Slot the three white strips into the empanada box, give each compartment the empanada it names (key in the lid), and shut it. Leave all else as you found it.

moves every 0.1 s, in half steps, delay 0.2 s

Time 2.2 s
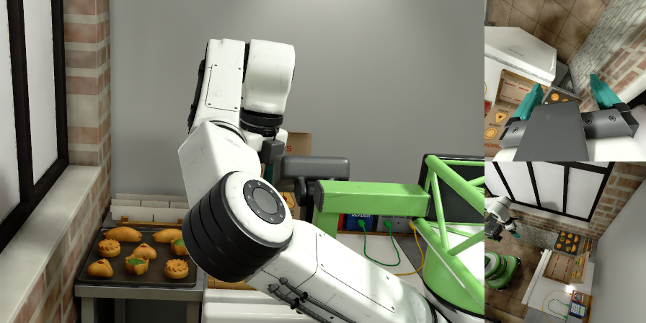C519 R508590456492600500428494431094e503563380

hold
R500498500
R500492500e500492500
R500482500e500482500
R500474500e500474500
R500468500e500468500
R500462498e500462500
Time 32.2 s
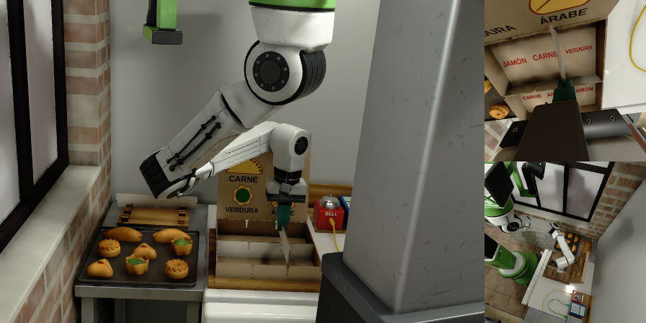C519 R536652563500600500600500505002e467600516

R500512500
R500510500
R500510500
R502510500
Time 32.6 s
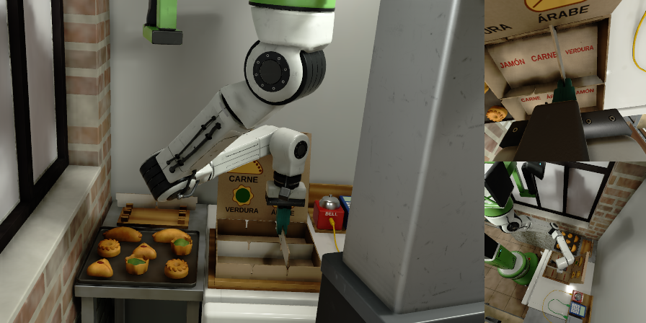C519 R536654562500600500600500505002e468601515

R502510500
R500510500
R500512500
R500512498
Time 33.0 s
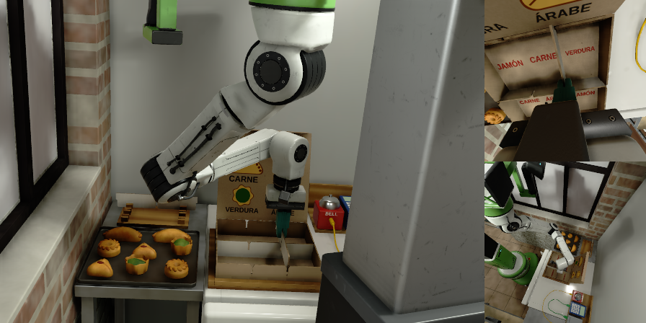C519 R536657563500600500600500505002e468602515

R500510498
R500510500
R500510502
R500510500
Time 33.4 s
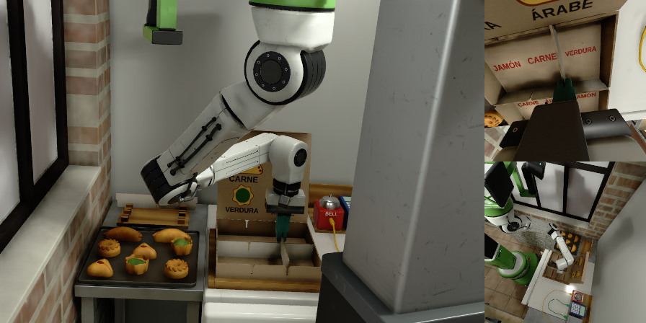C519 R536659562500600500600500505002e468602514

R500510500
R500512500
R500510500
hold
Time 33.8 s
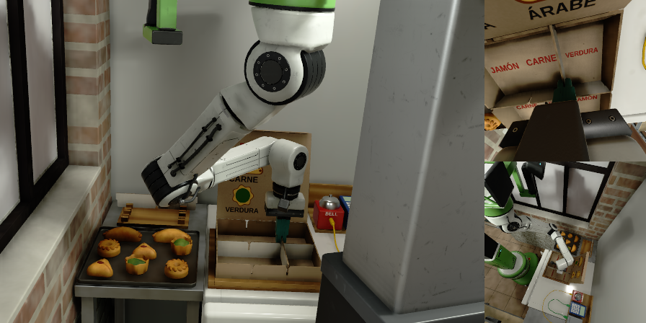C519 R536662563500600500600500505002e469603513

hold
hold
R500498498500500500518
hold
R500500500
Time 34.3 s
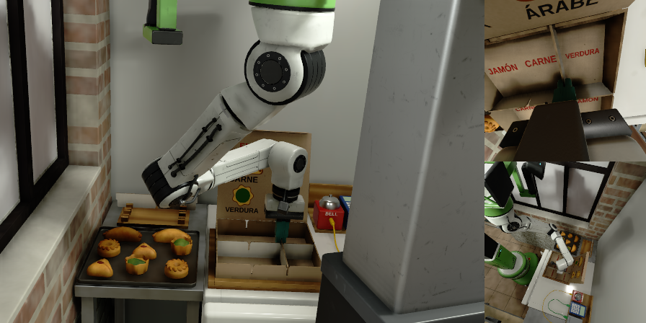C519 R536663563500600500600500505002e469603513

hold
hold
hold
hold
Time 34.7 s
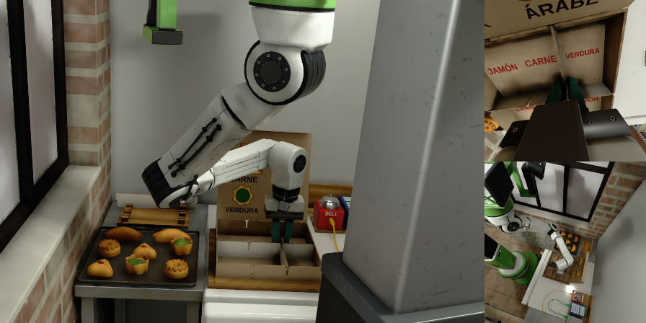C519 R536663563500600500600500505020e469603513

hold
R500478500
R498454500502500500500
R481436502504492499500
R460430506507482497500e464480484
R428452511509468494500e453484453
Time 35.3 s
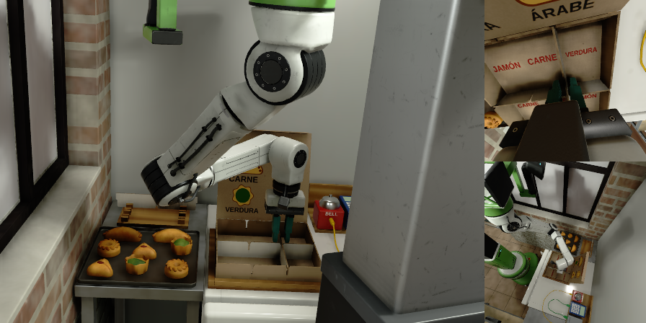C519 R536658563500600501600500505020e468602514

R400478518514458493500
R386492519517452495500
R386492519519452498500
R386492519519452498500
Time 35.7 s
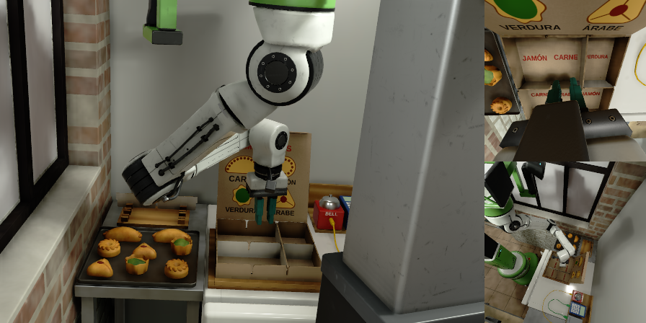C519 R521648565503600509596495526020e459599504

R383492520518450500500
R384494525516450501500e489496447
R387494531514450503500
R391496542510450502500
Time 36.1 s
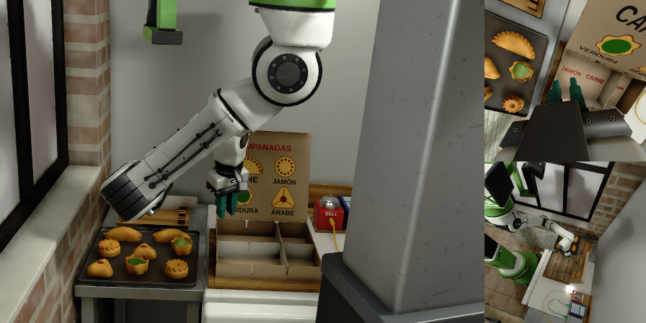C519 R496646569498597523580488559020e454600485

R400498557504450501500
R413502574498452498500e503494564
R429504585495454493500e502484588
R447506595492458490500e506474608
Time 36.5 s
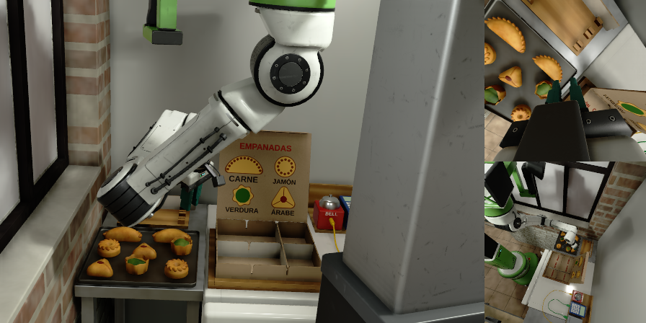C519 R472646578488596527553484583020e454600484

R462508602488462487500e511464621
R472510604489466485500e519456625
R476508605491468484500e536458622
R480508596493472484500e543456615
